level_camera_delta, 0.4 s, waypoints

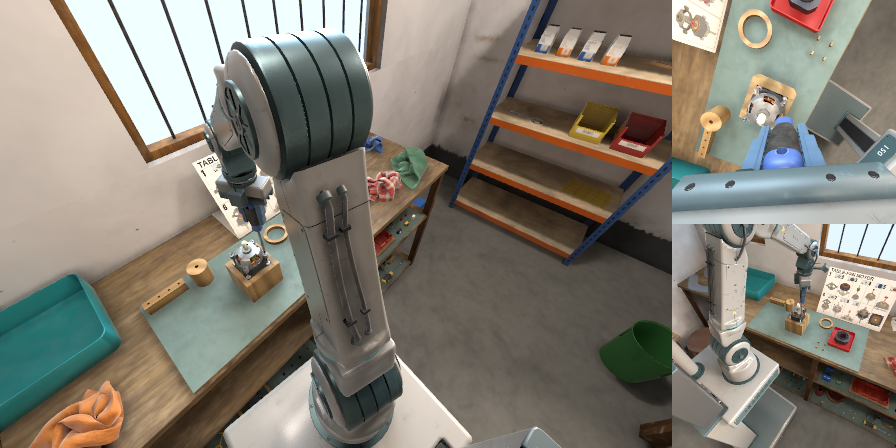R -203 488 479, 0 100 1, 97 0 -24, 31. Base. Camera 781, 0 73 68, 100 0 0

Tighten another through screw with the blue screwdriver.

R502502499500589500490 B500500500
